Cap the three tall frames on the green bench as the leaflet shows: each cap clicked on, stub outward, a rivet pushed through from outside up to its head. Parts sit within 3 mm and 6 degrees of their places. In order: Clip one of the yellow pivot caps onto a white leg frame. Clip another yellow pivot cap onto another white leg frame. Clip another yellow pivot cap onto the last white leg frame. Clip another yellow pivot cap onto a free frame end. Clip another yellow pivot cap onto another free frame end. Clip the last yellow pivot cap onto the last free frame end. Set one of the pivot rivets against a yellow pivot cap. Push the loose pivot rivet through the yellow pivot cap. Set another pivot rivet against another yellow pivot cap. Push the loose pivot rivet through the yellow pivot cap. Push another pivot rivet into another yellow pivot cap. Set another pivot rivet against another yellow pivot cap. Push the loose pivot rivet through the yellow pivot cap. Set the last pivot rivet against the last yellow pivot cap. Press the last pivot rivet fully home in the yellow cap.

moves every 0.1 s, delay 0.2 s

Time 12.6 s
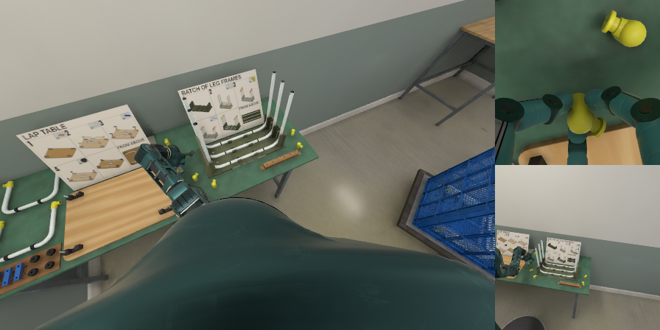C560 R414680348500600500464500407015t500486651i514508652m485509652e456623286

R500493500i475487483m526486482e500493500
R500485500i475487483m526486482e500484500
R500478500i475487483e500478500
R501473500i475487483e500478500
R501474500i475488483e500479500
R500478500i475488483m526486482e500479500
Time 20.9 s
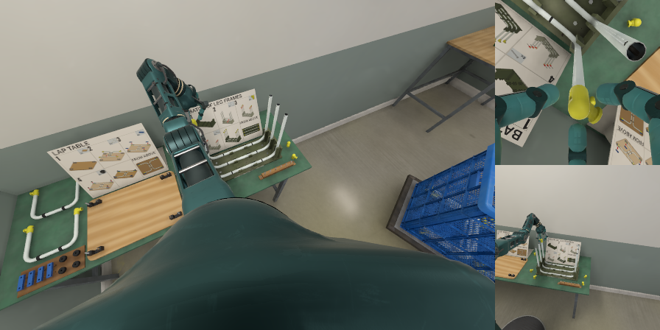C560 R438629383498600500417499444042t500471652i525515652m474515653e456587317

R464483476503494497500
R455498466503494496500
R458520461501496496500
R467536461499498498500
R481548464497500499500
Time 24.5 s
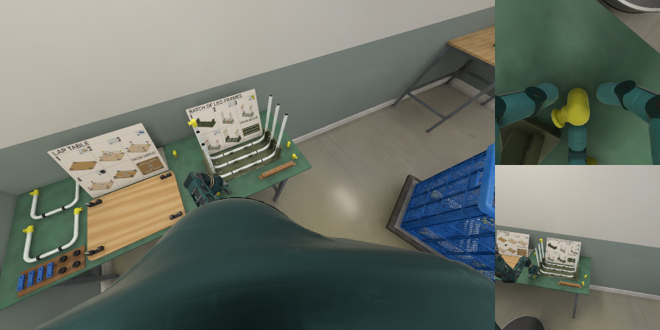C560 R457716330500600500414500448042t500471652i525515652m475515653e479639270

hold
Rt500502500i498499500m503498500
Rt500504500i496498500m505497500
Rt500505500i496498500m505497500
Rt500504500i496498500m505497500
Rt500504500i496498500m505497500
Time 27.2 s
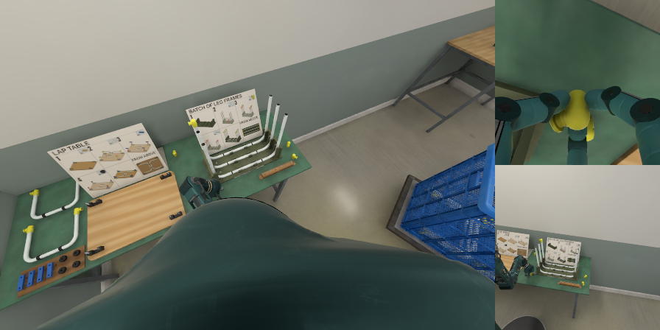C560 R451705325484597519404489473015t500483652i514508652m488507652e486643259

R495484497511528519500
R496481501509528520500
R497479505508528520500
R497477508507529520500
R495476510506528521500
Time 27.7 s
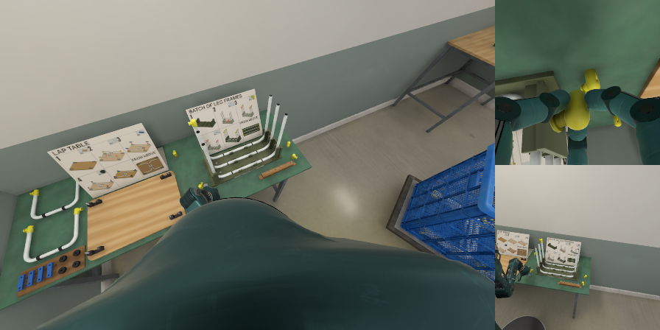C560 R447695324470579553413454519015t500483652i514508652m488507652e495644249

R494475512505528522500
R493474512503528522500
R491474511502528522500
R489474511501527522500
R488473510499527522500
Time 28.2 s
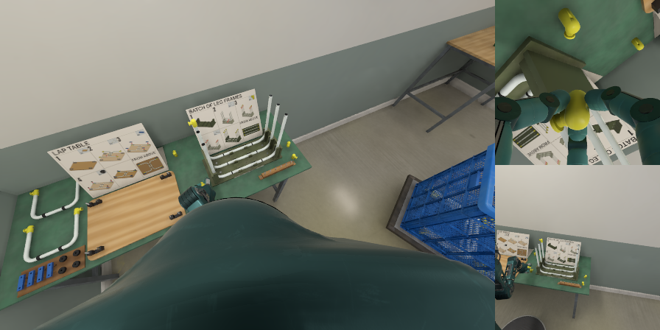C560 R444682330476563574456425550015t500483652i514508652m488507652e495644249

R487471510498527522500
R487469511497528522500m525485483
R486467511497528522500
R486465512496528522500
R487462512496527521500
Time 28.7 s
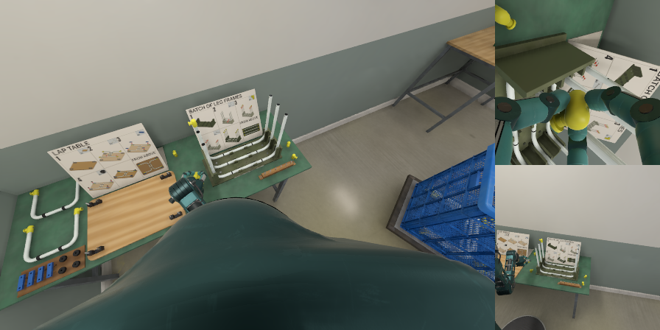C560 R438666335492559581516421559015t500483652i514508652m488507652e487643256

R489459513495527521500
R490458513494527521500
R493458514493528521500
R495459514493527521500
R499460515492526521500
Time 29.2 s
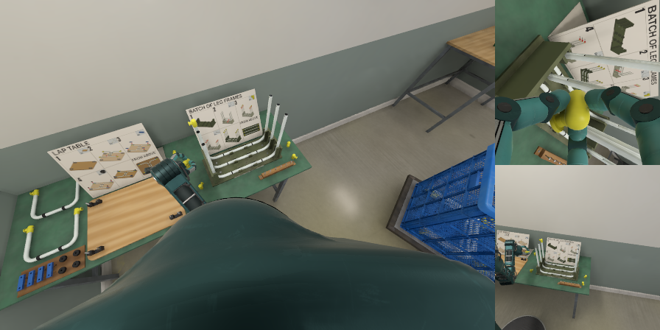C560 R432648341506565576565440546015t500483652i514508652m488507652e477640267

R502461516491526521500
R506463518489526521500
R509467519488526521500
R512473521486526519500
R514480523483526517500
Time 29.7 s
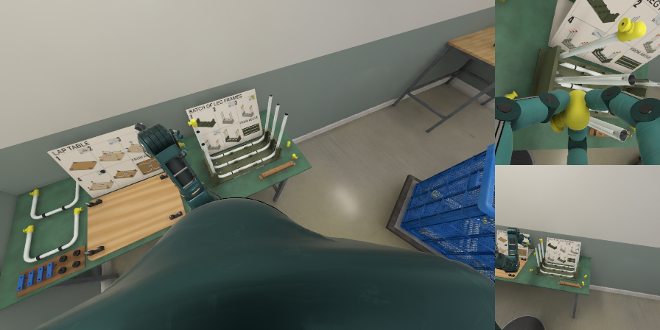C560 R433626350511581557598480509015t500483652i514508652m488507652e467627289

R517488524481525515500
R518494523480525513500
R518500521480523511500
R516503518482520509500
R513505514486516506500
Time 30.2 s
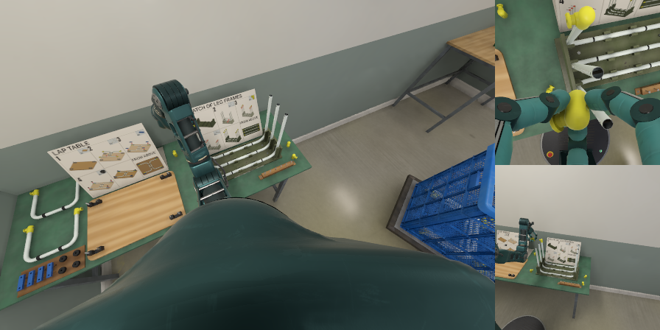C560 R441619360506597523594503465015t500483652i514508652m488507652e471615306

R510505510489512504500m524485483
R506504505494507502500m524484483
R503501502497503501500m524484483
Rm524484483
R500500500m524484483
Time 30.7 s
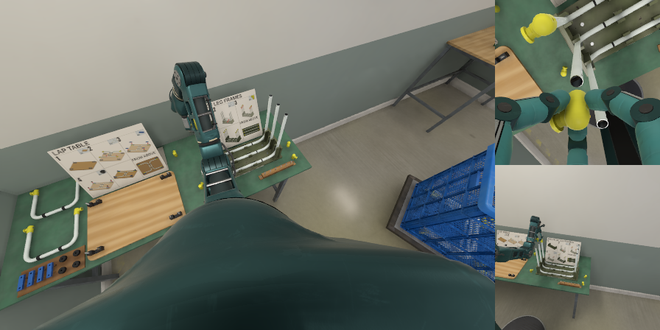C560 R446621365500600501583501444015t500483652i514508652m488507652e475611311

Rm524484483
Rm524484483
R500502501m524484483
R499508504500501500500m524484483
R499514506499502500500m524484483
R499514505m524484483
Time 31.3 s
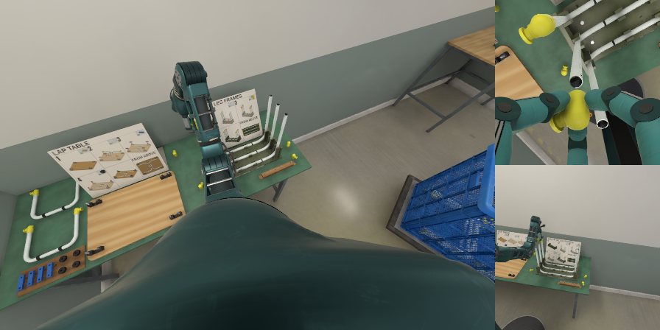C560 R446622366499600500583501444015t500483652i514508652m488507652e475611311

R500510502m524484483
R500507500m524484483
R500506499m524484483
R500506500m524484483
R500507500m524484483
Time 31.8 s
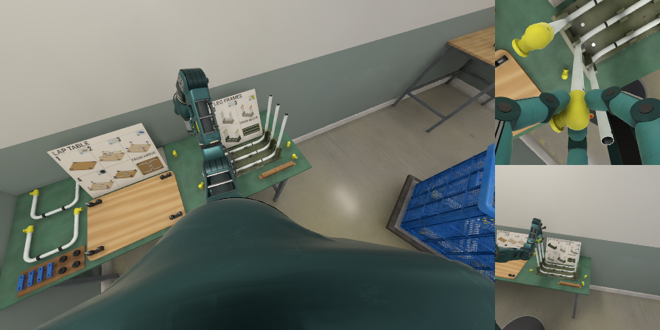C560 R445628367500600499582500443015t500483652i514508652m488507652e476613310

Rm524484483
R500502500m524484483
Rm524484483
Rm524484483
Rm524484483
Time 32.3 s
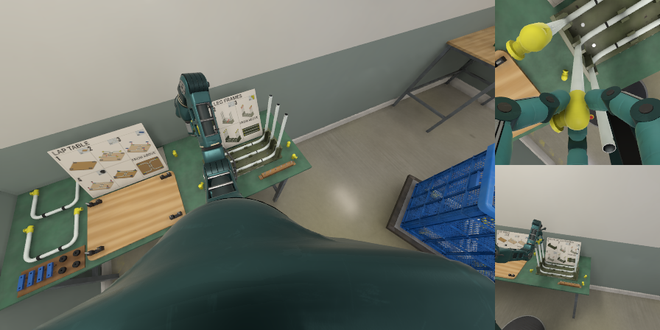C560 R445630367500600499582500443015t500483652i514508652m488507652e476614309

R500505500m524484483
R500510500i475487483m524484483
R500512500i475487483m524484483
R500511500i475487483m524484483
R500510500i475487483m524484483
R500509500i475487483m524484483
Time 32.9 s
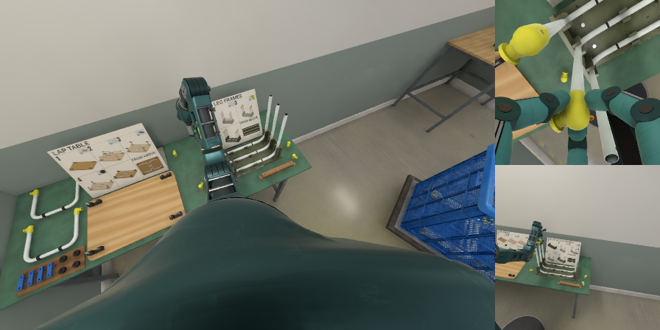C560 R445634367500600499582500443015t500483652i514508652m488507652e477616307

R500509500i475487483m524484483
R500511500i475487483m524484483
R500511500i475487483m524484483
Ri476487484m523484484
Ri476487484m523484484
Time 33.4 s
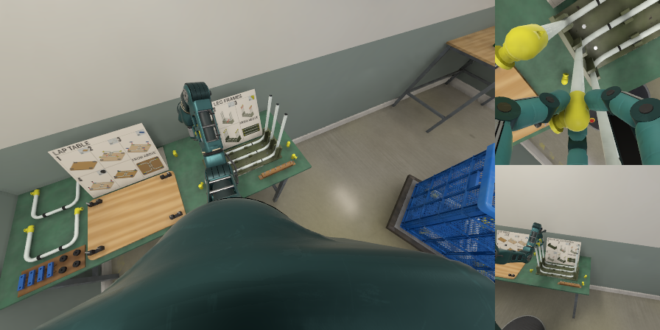C560 R445637368499600500582501443015t500483651i514508651m488507652e477617307

Ri476487484m523484484
Rt500515493i481490489m518487489
R501504501t500505498i493496497m507495497
R501499501t500499500i500500501m499500500
R501499501t500499500i501500500
Rt500499499i501501499m499501499
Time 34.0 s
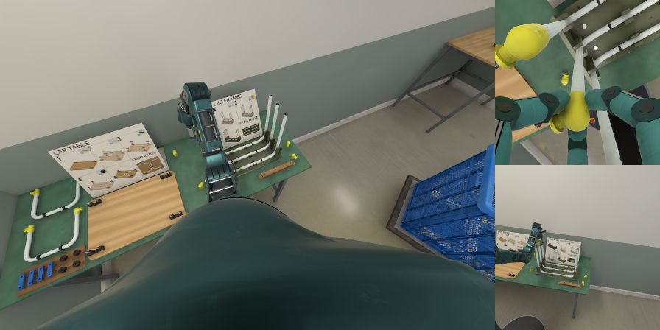C560 R445636368499600500582501443016t500483652i515508652m487507652e477617307

Rt500498499i502501499m499501499
R500498500t500494500i505503500m494503500
R500493500t500489501i509505500m489507500
R500487500t500492501i507504501
R500480500i505503501
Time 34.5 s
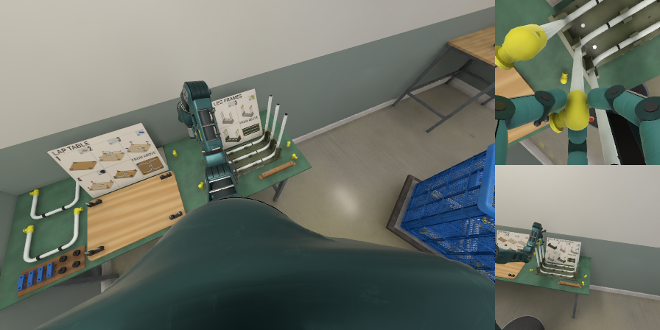C560 R445635367500600499582500443027t500477651i519511652m482510652e477616307

R498475499m498501500
R488471494501499500500
R476473488502497499500
R460486480502495499500
R449503473501494500500
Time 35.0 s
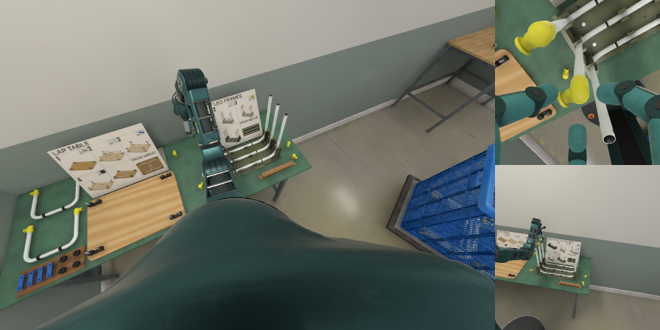C560 R442624366499600501583501444042t500471652i525515653m474515652e472611310

R450525471500495501500
R459541474499496501500
R474554478
R486561482499501500500
R496564485500503500500
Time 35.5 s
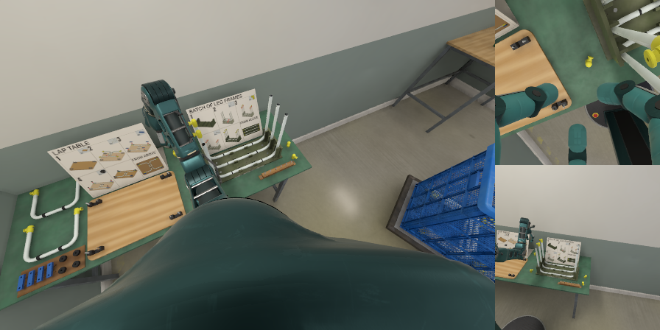C560 R420633353499600501587501451042t500471652i525515653m474515652e464619298

R502565487501503500500
R507565487502503499500
R510565487502504498500
R513564488502505498500
R516562489502505498500
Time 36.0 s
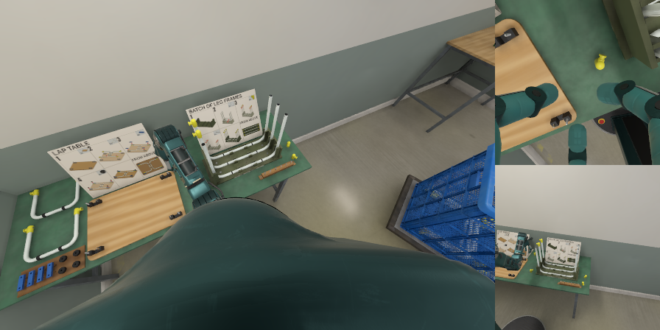C560 R419667345501600502585500447042t500471652i525515653m474515652e471632283

R517557491502505498500
R516550492501505498500
R515539494501504499500
R512528496501503500500
R508517499
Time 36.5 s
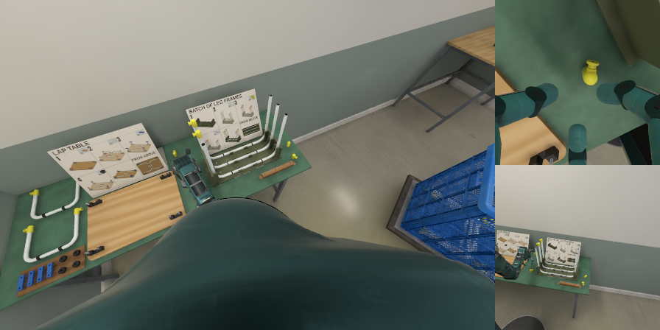C560 R427695340505600503580498440042t500471652i525515653m474515652e477637274

R504509500
hold
hold
hold
R501506499500498499500
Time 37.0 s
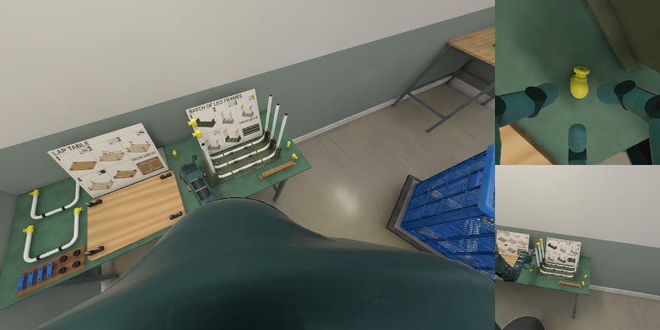C560 R431703340505600504578498438042t500471652i525515653m474515652e479638272

R503512498500496499500
R503518499
R502521501
R501521501
R500519500
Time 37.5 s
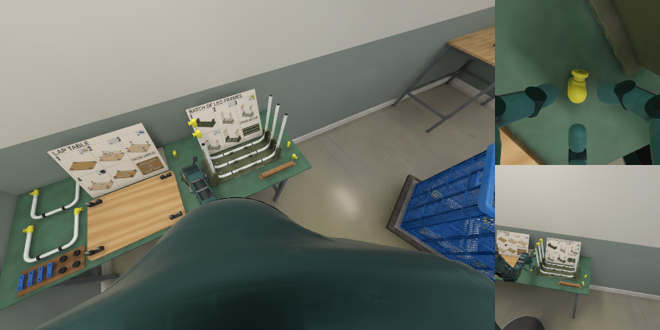C560 R431709339506600504581497441042t500471652i525515653m474515652e479638273

R500515500
R500509500
R500504500
hold
hold
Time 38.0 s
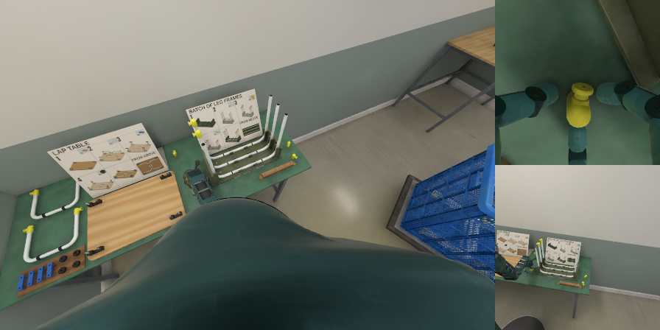C560 R432717339506600504580497441042t500471652i525515653m474515652e477637275

hold
Rt500504501i495497500m503498501
hold
Rt500505500i495497500m504498500
Rt500506500i495497500m505497500
Rt500506500i495497500m505497500
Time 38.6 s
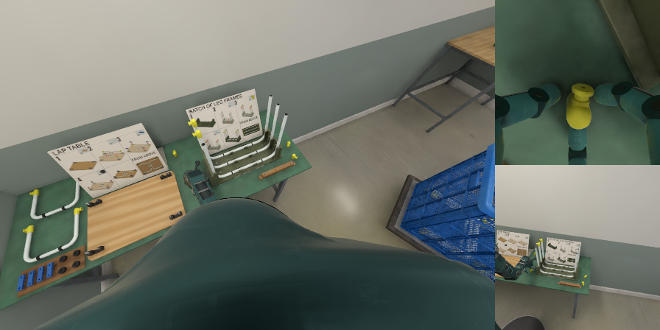C560 R432717339506600504580498441036t500474653i522513653m476514653e477637275

Rt500506500i495497500m505497500
Rt500506500i495497500m505497500
Rt500506500i495497500m505497500
Rt500501500i499499500m502499500
Rt500508495i489494493m511494494
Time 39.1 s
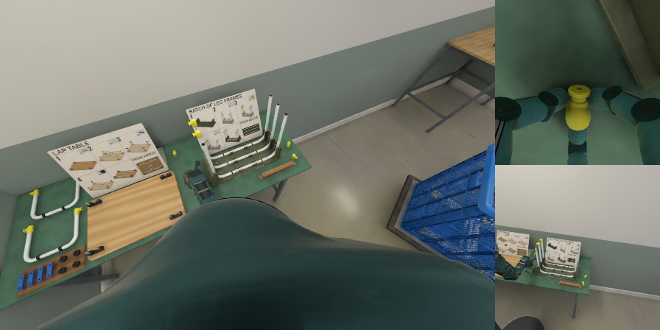C560 R432717339506600504580498441019t500483653i515509653m483510653e477637275

Rt500516490i479488486m520488487
Rt500522487i473485481m527485481
hold
Rt500520489
R500497500
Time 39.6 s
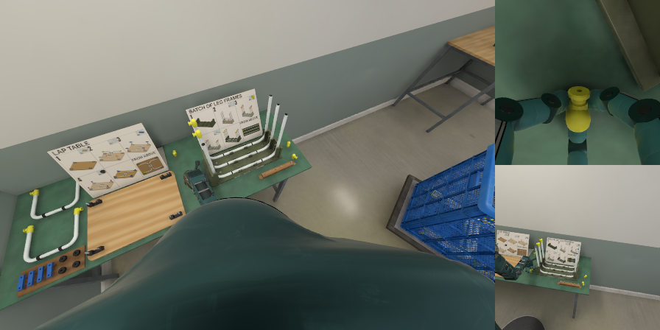C560 R432717339506600504580498441015t500485652i513508652m485509652e477637275

R500492500
R500486500
R500481499
R500478491500499500500
R502477476502497499500
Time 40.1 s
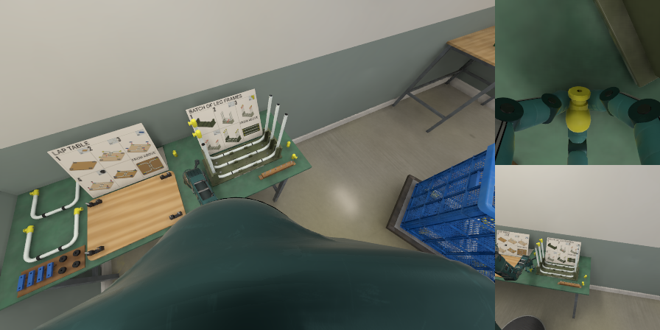C560 R432713339506600505580498441015t500485652i513508652m485509652e479638273

R510479461503495498500
R522481450503495497500
R537482453501499496500
R551481466498504495500
R558481483495509495500
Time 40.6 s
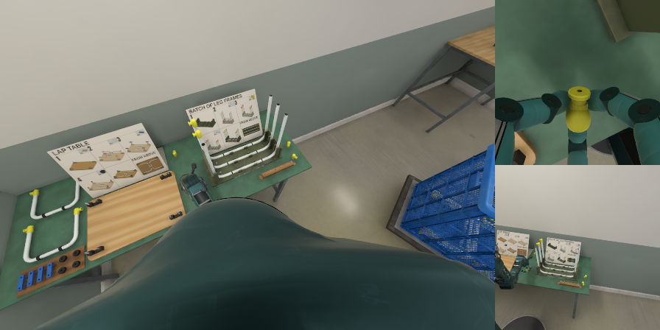C560 R438702323508599509584498446015t500485652i513508652m485509652e491644254

R562481499493513495500
R561480511493515495500
R560479519494516495500
R558477525497516496500
R557476529499516496500
